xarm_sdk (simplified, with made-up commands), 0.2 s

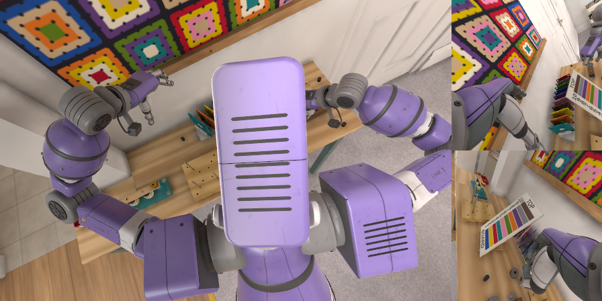R 413 -184 177, 6 6 -100, 59 80 8, 7, tips 18 31 106, 18 63 108, 6 44 74, -10 40 66. L 440 197 406, 17 0 -98, -81 58 -14, 96, tips 15 12 123, 21 -106 124, 4 -106 125, -13 -107 122. Base. Camera 59 5 926, 36 8 -93, -19 -97 -16
right.set_servo_cartesian([413.1, -183.9, 177.1, 175.5, 0.7, 143.3])
right.set_gripper_position(59)
right.move_thumb(17.6, 31.5, 106.1)
right.move_index(18.0, 62.8, 108.4)
right.move_middle(6.4, 43.5, 73.8)
right.move_ring(-9.8, 40.2, 65.9)
left.set_servo_cartesian([440.5, 197.4, 406.4, -171.8, 5.7, -124.7])
left.set_gripper_position(850)
left.move_thumb(15.1, 12.0, 123.1)
left.move_index(21.1, -105.7, 124.2)
left.move_middle(4.0, -106.2, 125.3)
left.move_ring(-12.5, -106.9, 121.5)
base.move(0.0, 0.0, 0.0)

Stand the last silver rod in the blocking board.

right.set_servo_cartesian([436.8, -231.3, 178.1, 175.5, 0.7, 135.8])
right.set_gripper_position(63)
right.move_thumb(17.6, 31.1, 106.4)
right.move_index(18.0, 62.7, 108.3)
right.move_middle(6.4, 44.0, 73.6)
right.move_ring(-9.9, 40.9, 65.2)
left.set_servo_cartesian([440.6, 197.5, 406.3, -171.8, 5.7, -124.7])
